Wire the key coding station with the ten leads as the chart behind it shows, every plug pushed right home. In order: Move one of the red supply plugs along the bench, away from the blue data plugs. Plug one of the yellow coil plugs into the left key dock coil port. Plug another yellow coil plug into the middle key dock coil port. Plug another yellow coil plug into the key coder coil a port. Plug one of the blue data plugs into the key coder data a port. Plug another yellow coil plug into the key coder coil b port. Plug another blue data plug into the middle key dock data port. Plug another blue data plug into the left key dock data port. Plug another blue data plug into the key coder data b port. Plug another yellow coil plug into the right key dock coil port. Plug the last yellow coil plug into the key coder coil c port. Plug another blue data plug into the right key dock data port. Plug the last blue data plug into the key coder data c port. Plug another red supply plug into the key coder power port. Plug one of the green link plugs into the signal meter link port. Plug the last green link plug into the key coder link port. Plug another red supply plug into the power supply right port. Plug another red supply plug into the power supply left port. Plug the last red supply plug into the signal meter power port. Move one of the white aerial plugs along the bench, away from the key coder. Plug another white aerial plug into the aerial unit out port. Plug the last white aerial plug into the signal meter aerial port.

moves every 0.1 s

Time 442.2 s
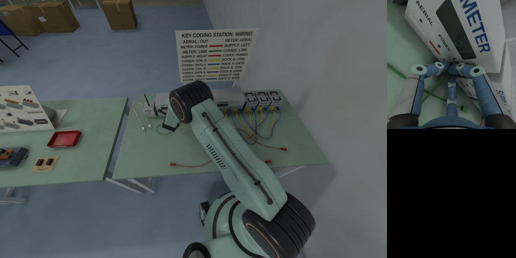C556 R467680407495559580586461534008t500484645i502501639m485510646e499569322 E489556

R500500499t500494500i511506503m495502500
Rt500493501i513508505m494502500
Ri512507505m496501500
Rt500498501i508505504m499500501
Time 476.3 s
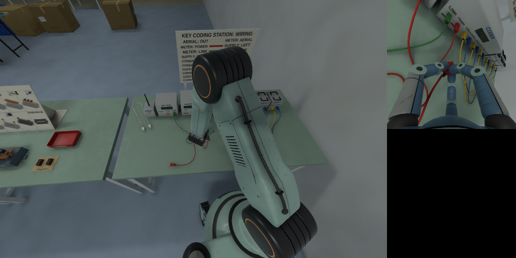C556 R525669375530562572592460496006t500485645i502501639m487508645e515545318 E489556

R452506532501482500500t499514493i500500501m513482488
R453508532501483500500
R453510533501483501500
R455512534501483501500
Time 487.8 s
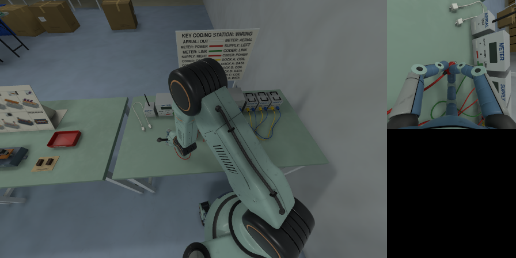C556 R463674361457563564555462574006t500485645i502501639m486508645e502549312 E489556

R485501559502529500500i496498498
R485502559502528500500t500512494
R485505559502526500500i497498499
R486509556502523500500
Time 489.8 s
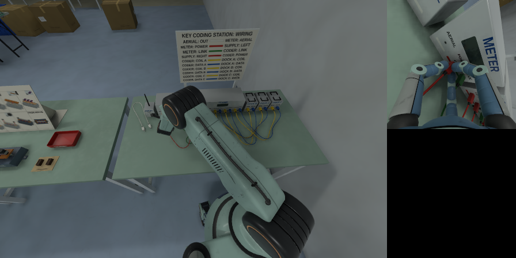C556 R455680403488555582581457541011t500485645i508504642m486508646e495571319 E489556

hold
hold
R500499501m505494497
Rt500507497i498499499m508493496
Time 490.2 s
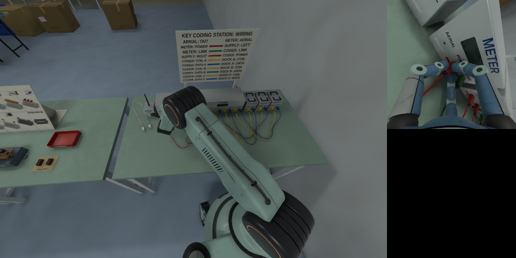C556 R455680404488556582581457541011t500485645i508504642m485508646e495572320 E489556

R500500503t500509495i494497496m511491493
R500500505m511490493
R499500506t500510495i494497497m513489492
R499500507t500512494i494496496m516487490
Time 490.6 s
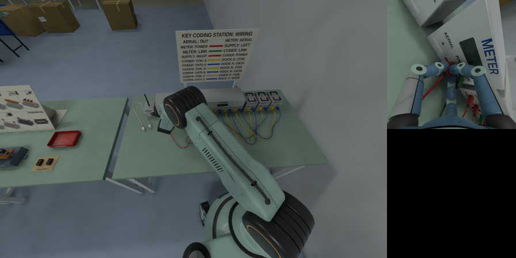C556 R456680405488556582581457541006t500486644i503502639m486508645e495572320 E489556

R499500509t499515492i492495494m519486487
R500500509t499518490i490494492m522485484
R500500508t499520488i487493490m525484482
Rt499523486i485492488m527482479
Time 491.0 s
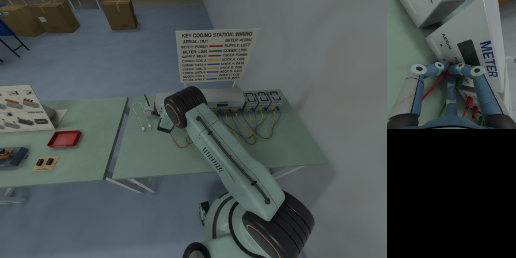C556 R455680407488556582581457541005t500486644i502501638m487507644e495572321 E489556

hold
hold
R500501501i486492488
R500501497
hold
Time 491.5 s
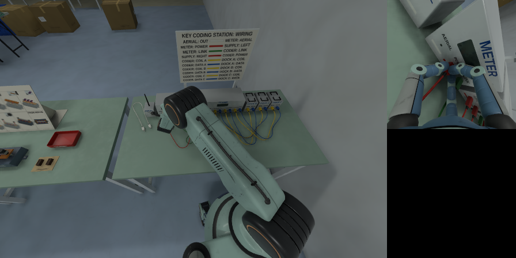C556 R455680406488556582581457541004t500486644i501501638m487508644e495572320 E489556

hold
Rt500517490i489493491m521486485
R500501498t500506497i496498497m507495496
Rt500499500i501500500m499500500
Rt500497500i503501500m497501500
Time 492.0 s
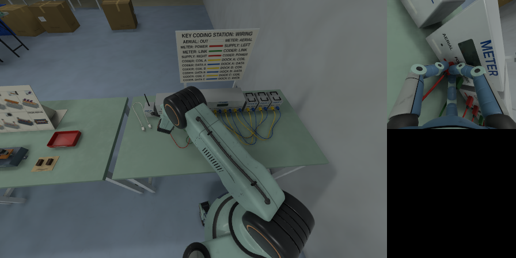C556 R455680405488555582581457540007t500485645i502501639m486509645e495572320 E489556

Rt500497500i503502501m497501500
Ri503502501
Rt500499500
Rt500499500i506503502
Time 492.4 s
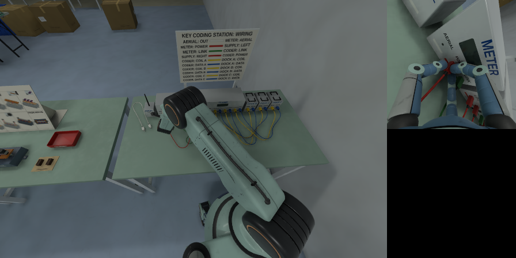C556 R455680405488556582581457541013t500482645i505503639m484510645e495572320 E489556

Rt500497501i510506505m498501501
R501499498t500496501i511506505m497501501
R501497495t500497501i509505504
R499492489500499500500t500498501i506503503
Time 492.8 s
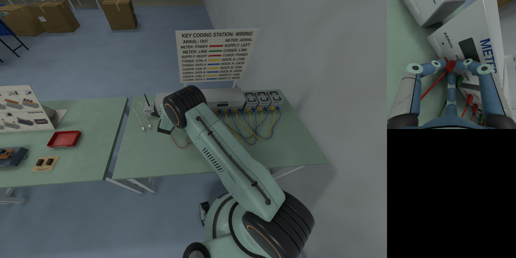C556 R456679403488555582581457541026t500478646i516509645m481511646e495571320 E489556

R494486482499498500500i504502502
R480482477497494500500
R465483476496490499500
R455489476494487498500
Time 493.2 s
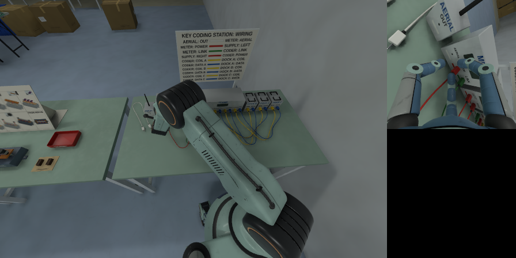C556 R447673395481558579577458549028t500477646i519511646m481511646e493563315 E489556

R452498478493485498500
R453510480494485498500i501501500
R457519482495487498500
R471523488496491499500
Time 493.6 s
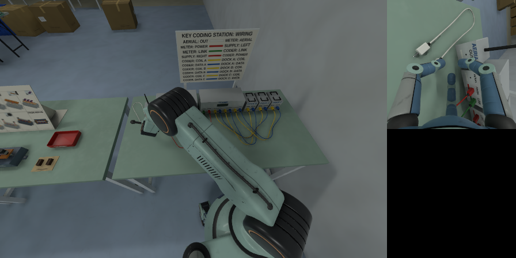C556 R425678385467566567562462569029t500477646i520512646m481511646e488566311 E489556

R485522494
R495513498
R499504499500499500500
hold
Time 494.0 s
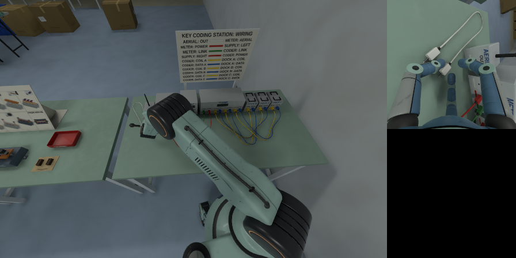C556 R422682384465567566560462570029t500477646i520512646m481511646e486571311 E489556

hold
R502502505500499501500
R504504508
R503507506
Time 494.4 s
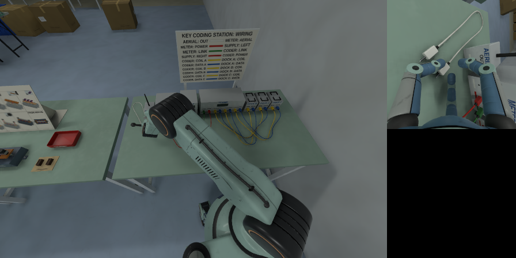C556 R423683386464567565560463571029t500477646i520512646m481511646e486572312 E489556

R501510502
R500512500
R499510500
R499506500
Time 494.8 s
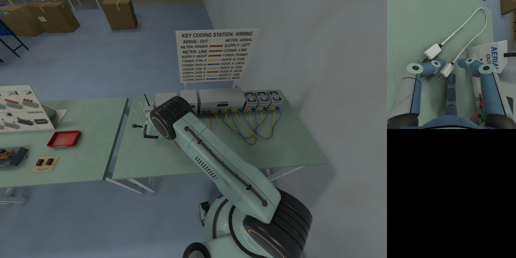C556 R423688386464567565560463571029t500478646i520512646m481511646e486576313 E489556

hold
R501502500t500498501
hold
Rt500504501i496497501m504498501
Rt500501500i499499500m501499500
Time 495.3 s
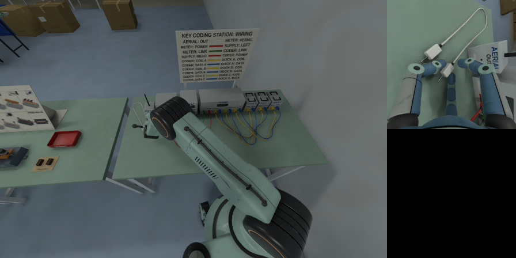C556 R423688386464566565560463571025t500481646i519511647m482510647e486576313 E489556

R500503500t500506498i492495497m508495497
Rt500512495i484491492m516491492
R500502500t500515493i480489489m520489489
Rt500508497i491495496m510492495
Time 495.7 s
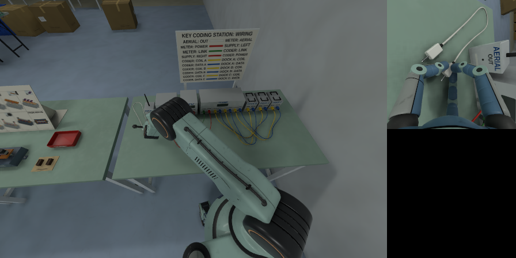C556 R423689386464567565560463571008t500486644i506503641m489510644e486577313 E489556

Rt500506498i500500501m505491496
Rt500507497i499500500m507489494
hold
R501499500t500508496m508488494
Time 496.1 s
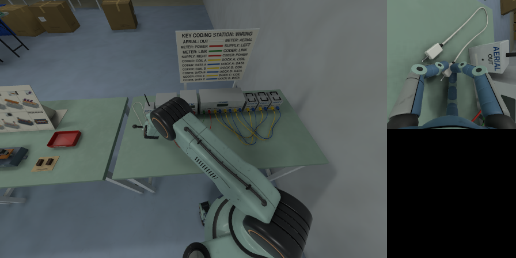C556 R423689386464567565560463571008t500485645i505503641m488510645e486577313 E489556

R507490497500499500500
R516481493500498500500
R530477486500495500500
R543479481499492500500t500509496i498499499m508487493
